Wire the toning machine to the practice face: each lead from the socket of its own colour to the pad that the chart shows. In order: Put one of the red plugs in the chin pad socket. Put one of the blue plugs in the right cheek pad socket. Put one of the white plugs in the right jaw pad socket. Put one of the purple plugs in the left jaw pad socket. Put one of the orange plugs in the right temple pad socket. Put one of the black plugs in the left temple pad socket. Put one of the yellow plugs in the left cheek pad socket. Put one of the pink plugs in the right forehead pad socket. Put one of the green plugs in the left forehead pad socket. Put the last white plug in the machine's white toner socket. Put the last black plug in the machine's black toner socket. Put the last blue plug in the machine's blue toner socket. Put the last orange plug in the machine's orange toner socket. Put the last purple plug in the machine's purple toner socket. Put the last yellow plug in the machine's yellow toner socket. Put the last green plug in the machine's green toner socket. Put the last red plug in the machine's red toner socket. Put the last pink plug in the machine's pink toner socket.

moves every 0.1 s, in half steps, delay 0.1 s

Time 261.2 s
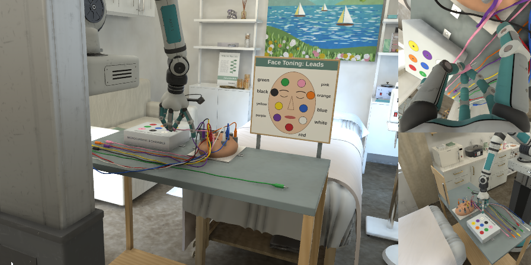C515 R474590576490596526429511431008t500488646i590470645m507510646r493510646l411471645e461437521

hold
hold
hold
hold
hold
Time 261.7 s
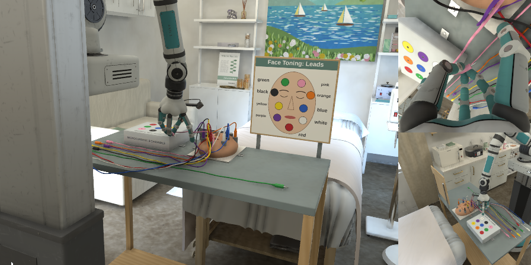C515 R474591576490596526429512431008t500488646i590470645m507510646r493510646l411471645e462438522

R503498497
hold
hold
hold
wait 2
R500510500t500508495i499501501m496494496r504494496
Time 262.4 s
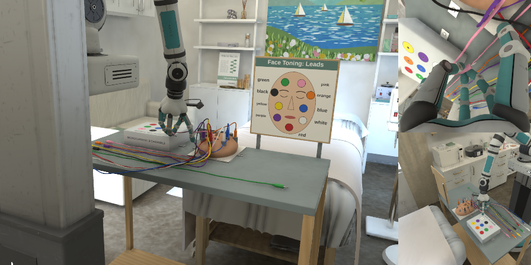C515 R474591576490596527429512431008t500488646i590470645m507510646r493510646l411471645e462438522

R497522503t500507496m497495497r504495497
R497524503m497496497r503496497
R497520503t500506497i501500500r503496498l500500499
R500516503i502499499m498496498l498500499
R497518503t500505497i503499498r501496498l497499498
